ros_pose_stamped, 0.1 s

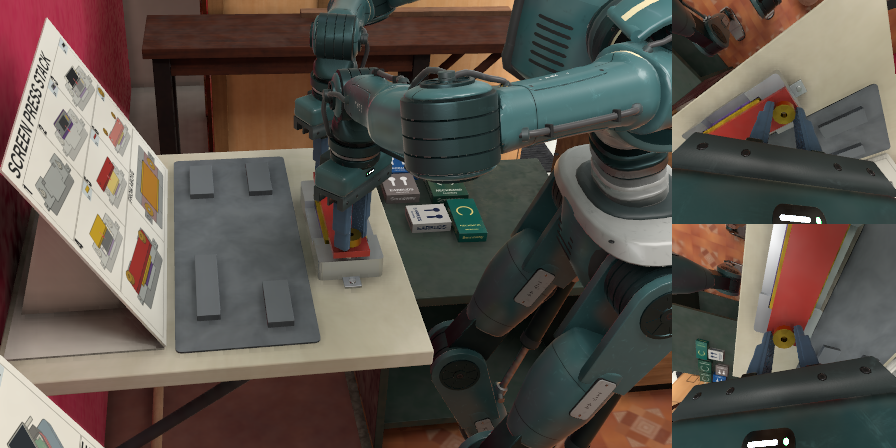R 376 -93 64, 0 0 -100, 85 52 0, 29. L 370 83 63, 0 0 -100, 68 73 0, 29. Base. Camera 529 1063 759, -12 -82 -57, -99 12 3
right_pose: {position: {x: 0.3759, y: -0.0925, z: 0.0636}, orientation: {x: -0.489, y: -0.872, z: 0.000, w: 0.001}}
right_gripper: {position: 0.0285}
left_pose: {position: {x: 0.3701, y: 0.0827, z: 0.0634}, orientation: {x: 0.367, y: 0.930, z: -0.001, w: 0.001}}
left_gripper: {position: 0.0287}
base: {forward: 0.0000, left: 0.0000, turn_left: 0.000}

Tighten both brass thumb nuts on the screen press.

right_pose: {position: {x: 0.3759, y: -0.0925, z: 0.0626}, orientation: {x: -0.644, y: -0.765, z: 0.000, w: 0.001}}
right_gripper: {position: 0.0185}
left_pose: {position: {x: 0.3701, y: 0.0826, z: 0.0636}, orientation: {x: 0.535, y: 0.845, z: -0.001, w: 0.001}}
left_gripper: {position: 0.0185}
base: {forward: -0.0002, left: 0.0000, turn_left: 0.000}
